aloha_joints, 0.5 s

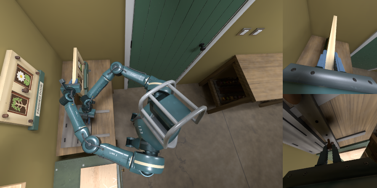R joints 86 18 -106 79 -63 44 130, 499 54 95, -3 59 -81, -100 -9 -3, 15. L joints 89 -5 -90 42 -57 38 -41, 634 -190 259, 28 -80 -53, -95 -33 0, 22. Torso joints 445. Base. Camera 200 132 1132, -6 -36 -93, -97 -19 13
[1.550, -0.085, -1.576, 0.737, -0.995, 0.665, -0.713, 0.20, 1.507, 0.321, -1.856, 1.377, -1.108, 0.762, 2.277, 0.13, 0.445, 0.000, 0.000, 0.000]

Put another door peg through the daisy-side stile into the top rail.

[1.547, -0.085, -1.575, 0.737, -0.996, 0.659, -0.715, 0.09, 1.731, 0.604, -2.037, 1.886, -1.440, 0.688, 2.349, 0.00, 0.445, 0.000, 0.000, 0.001]
